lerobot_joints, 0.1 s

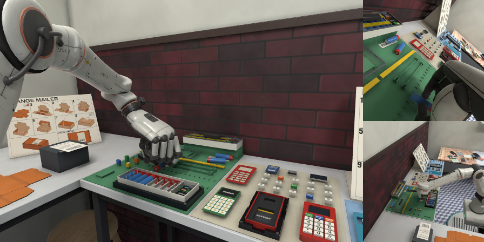R joints -28 28 80 -69 106 84, 633 154 21, 0 -1 -100, 13 -99 1, 2, tips 24 49 155, 26 83 156, 10 62 92, -14 58 81, -31 58 74. Torso joints 291. Base. Camera 97 -271 309, 83 53 -20, 53 -85 -3
{"j1.pos": -28.1, "j2.pos": 28.3, "j3.pos": 79.8, "j4.pos": -68.5, "j5.pos": 106.0, "j6.pos": 83.6, "grip.pos": 2, "thumb_x.pos": 24.5, "thumb_y.pos": 49.0, "thumb_z.pos": 154.8, "index_x.pos": 25.5, "index_y.pos": 82.6, "index_z.pos": 156.5, "middle_x.pos": 9.5, "middle_y.pos": 62.4, "middle_z.pos": 91.7, "ring_x.pos": -14.0, "ring_y.pos": 58.2, "ring_z.pos": 81.5, "little_x.pos": -30.6, "little_y.pos": 58.0, "little_z.pos": 74.0, "t1.pos": 291.5, "forward.pos": 0.0, "left.pos": 0.0, "turn_left.pos": 0.0}

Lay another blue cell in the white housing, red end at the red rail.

{"j1.pos": -28.9, "j2.pos": 19.6, "j3.pos": 89.4, "j4.pos": -67.8, "j5.pos": 93.7, "j6.pos": 77.6, "grip.pos": 0, "thumb_x.pos": 25.4, "thumb_y.pos": 56.7, "thumb_z.pos": 151.5, "index_x.pos": 26.6, "index_y.pos": 75.5, "index_z.pos": 153.2, "middle_x.pos": 9.5, "middle_y.pos": 63.3, "middle_z.pos": 89.5, "ring_x.pos": -14.1, "ring_y.pos": 59.9, "ring_z.pos": 80.4, "little_x.pos": -30.2, "little_y.pos": 58.2, "little_z.pos": 73.2, "t1.pos": 291.4, "forward.pos": 0.0, "left.pos": 0.0, "turn_left.pos": 0.0}
